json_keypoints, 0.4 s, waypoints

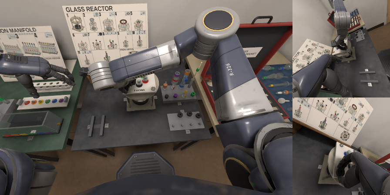R 443 70 170, 1 0 -100, 93 -36 1, 18, tips 6 30 123, 24 61 124, 7 63 125, -9 40 59, -21 39 53. L 369 296 294, 0 0 -100, -44 90 0, 96, tips 15 11 123, 24 -105 124, 6 -105 125, -10 -40 66, -22 -39 59. Base. Camera 103 -2 611, 53 -5 -84, -8 -100 0
{"right": {"points": [441.9, 69.8, 290.3, 425.3, 76.6, 170.1, 460.4, 63.1, 170.4], "thumb": [6.0, 29.5, 123.0], "index": [24.0, 61.2, 124.3], "middle": [7.0, 63.0, 125.2], "ring": [-9.5, 39.7, 58.7], "little": [-21.0, 39.4, 53.0]}, "left": {"points": [368.9, 296.9, 413.6, 343.6, 348.6, 293.3, 394.2, 244.3, 293.8], "thumb": [15.1, 11.3, 123.3], "index": [23.7, -105.1, 124.4], "middle": [6.0, -105.1, 125.5], "ring": [-9.7, -39.8, 65.7], "little": [-21.6, -39.2, 59.3]}, "base": [0.0, 0.0, 0.000]}

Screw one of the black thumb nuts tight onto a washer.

{"right": {"points": [442.8, 68.4, 291.0, 434.2, 74.0, 171.0, 450.8, 62.8, 171.0], "thumb": [25.0, 67.5, 105.0], "index": [21.0, 44.2, 117.3], "middle": [5.3, 43.4, 115.6], "ring": [-10.5, 41.4, 56.7], "little": [-21.0, 40.5, 51.7]}, "left": {"points": [368.4, 296.0, 413.9, 343.2, 347.8, 293.7, 393.8, 243.4, 294.1], "thumb": [14.7, 11.3, 123.4], "index": [23.6, -105.2, 125.0], "middle": [6.4, -105.1, 125.4], "ring": [-9.9, -40.0, 65.0], "little": [-21.2, -39.0, 59.3]}, "base": [0.1, -0.1, 0.000]}
